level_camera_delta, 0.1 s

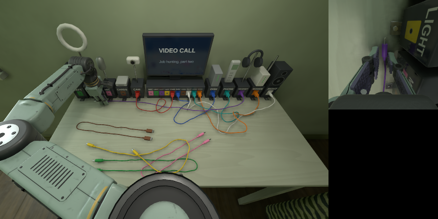R -332 558 539, -1 99 16, -4 -16 99, 18. Base. Head 0 50. Camera 579, 0 76 65, 100 0 0

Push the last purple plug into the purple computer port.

R501501492492500500500 B500500500
